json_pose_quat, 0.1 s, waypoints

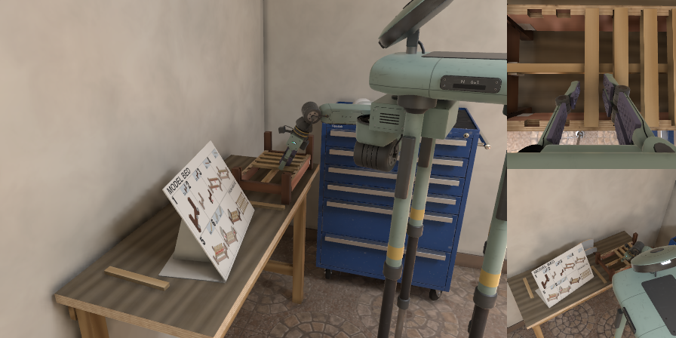R 639 -147 94, 43 9 -90, 22 -98 1, 38. Base. Camera -106 1187 660, 52 -77 -36, -83 -55 -2
{"arm": {"position": [0.639, -0.147, 0.094], "rotation": [0.020, -0.968, -0.109, -0.224], "gripper": 0.038}, "base": [0.000, 0.000, 0.000]}

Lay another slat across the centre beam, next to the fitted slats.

{"arm": {"position": [0.637, -0.147, 0.104], "rotation": [0.024, -0.968, -0.108, -0.226]}}
